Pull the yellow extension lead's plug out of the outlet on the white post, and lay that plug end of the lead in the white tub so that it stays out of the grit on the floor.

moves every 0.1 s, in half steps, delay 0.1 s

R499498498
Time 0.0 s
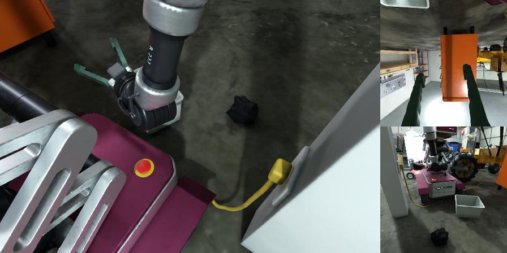C558 R434603371436513576426517435096e493509318

R499502498
R499510498e495518504
R498512501e495522504
R498508501
hold
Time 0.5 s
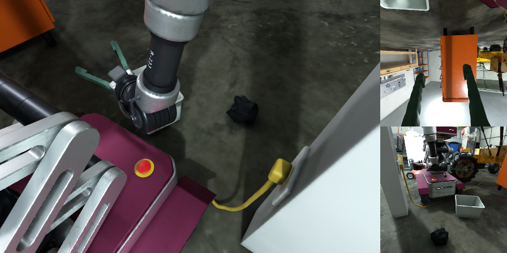C558 R434605371436513576426517435096e493511318

R499498498
hold
R499498498
R501498498
R521498494492498494500
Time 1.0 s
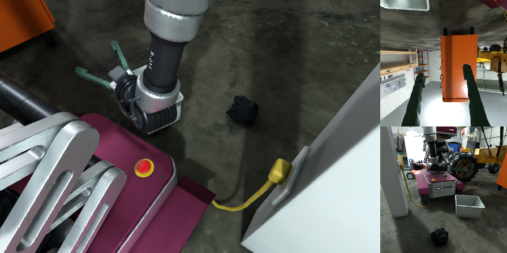C558 R434605371436513576426517435096e493511318

R545498491484496488500
R562498484477494484500
R570500475472492483500
R572498468469492480500
R566498464469492480500e499430538
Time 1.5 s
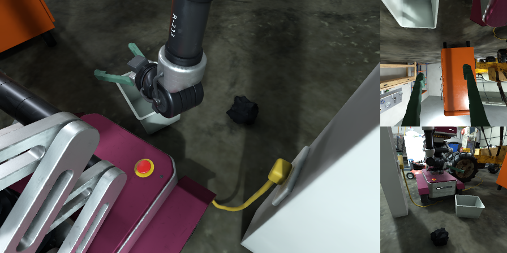C558 R449606366436535568431512429096e497497322

R561498459471492479500e489436541
R558498456470494477500
R557496454470494477500
R554498451470494477500
R550498450470494477500
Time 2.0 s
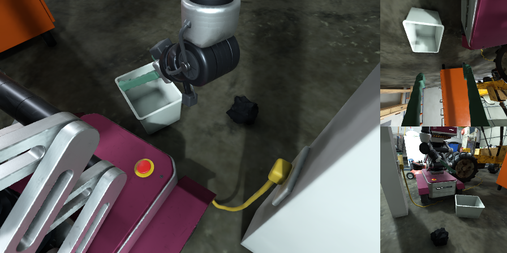C558 R466605355443564551437505423096e497477329

R547496449470494475500
R546496449472494475500
R546494449472494475500
R544494450474496474500e457474544
R544494450473496472500
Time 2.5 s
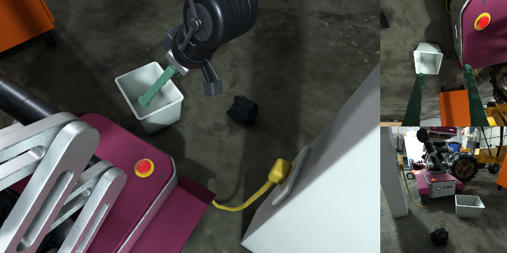C558 R479604341458586528441497419096e492463337

R542492450473496472500
R542490452475496472460
R538492453475496472500
R540490453477496471500
R539488455476496469500e448504542
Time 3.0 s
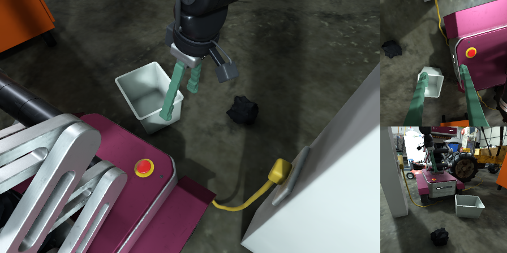C558 R491602328482598505442493419066e482455345

R536490454476496469500e441516547
R535490456478496469500
R535492454480498468500
R535486456480498466500
R531486456480498466500
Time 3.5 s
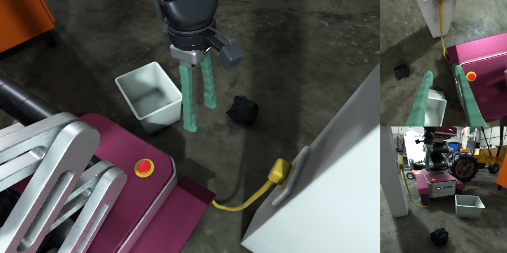C558 R503599317510598485442494419056e467457357

R531486456480498466500
R531486456480498468500
R528484454482498466500
R526484453482498466500
R524482453482498466500
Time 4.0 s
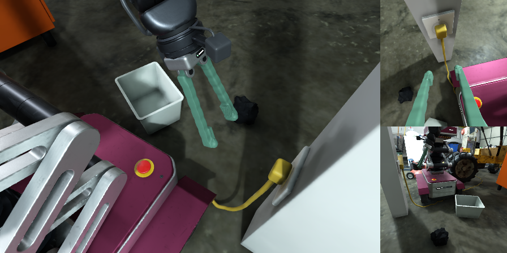C558 R512594306540586469443497418056e440475367

R523480451482498466500
R519476453480498468500
R516476456483498470500
R513476461485498471500
R509480466487498477500
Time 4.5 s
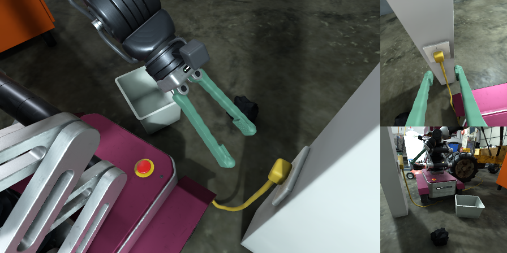C558 R518588294563565457444500417056e416499365

R505488480492498488500
R500496492496500495500
R499498496
hold
hold
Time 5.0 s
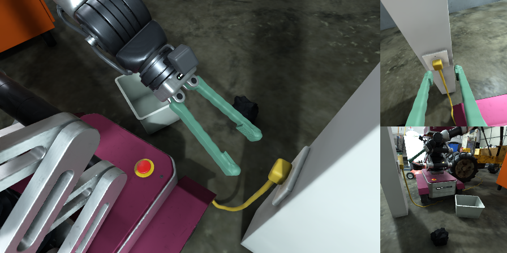C558 R519586291568557454444500417056e409507362

hold
R497500497
hold
hold
R497498497
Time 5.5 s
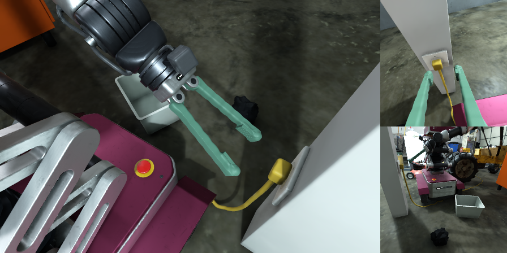C558 R519586291568557454444500417056e409507362

hold
hold
R528514496500498500500
R555530494500496500500
R557536489
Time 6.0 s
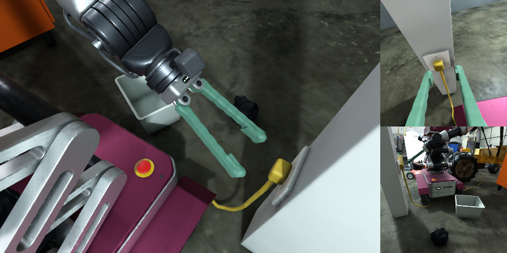C558 R523588290568557455445500417056e410508361

R549530488500496500500
R535522485
R521516486
R510510491
R505504494
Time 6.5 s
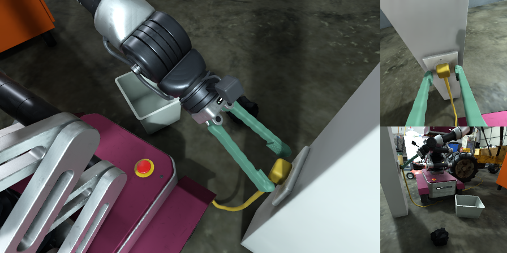C558 R533595287569557456446499416056e421517357

hold
R499500498
R499500498502500499460
R499500498502500499460
R497498497500500500460
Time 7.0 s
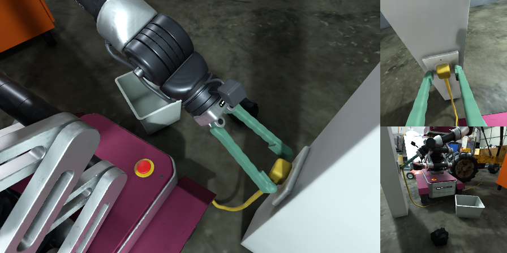C558 R534596287569557456447500415046e421518356

R497498497500500500466
R498498499
R492498502
R485498506
R475498514
R463498521
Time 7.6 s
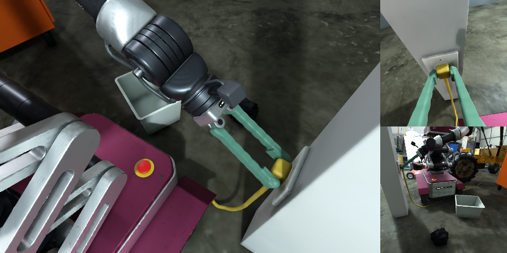C558 R534596287569557456447500415030e420519356

R452498527
R455498526
R473498514
R490498503
R497500497
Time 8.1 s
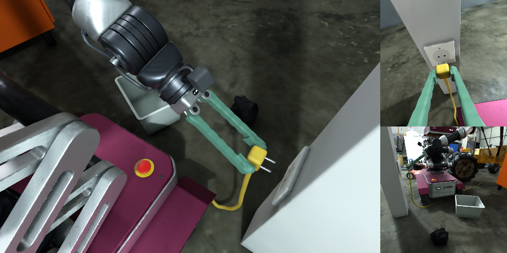C558 R525595293570557456447501415030e412514358

hold
R498498501499500502500
R496496522492496509500
R495494547486490515500
R493494567481484520500
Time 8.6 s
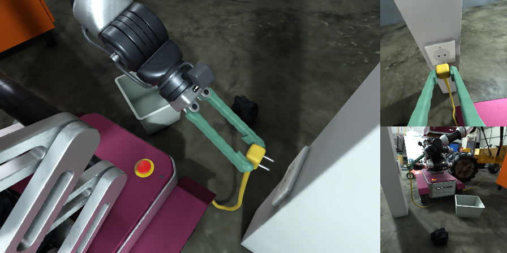C558 R524595295568558456448497415030e413511360

R490492574478482523500
R485494577478480523500
R484494580480478523500
R478496581481474522500
R476498580483474522500
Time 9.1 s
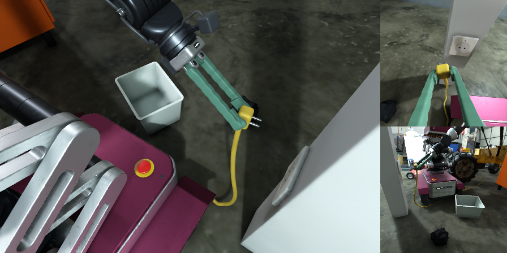C558 R521594316565562455466470411030e424487368

R469502580485472519500
R465504579484470517500
R459506579484468517500
R456508578486468515500e504486501
R454512576489466512500e490500501
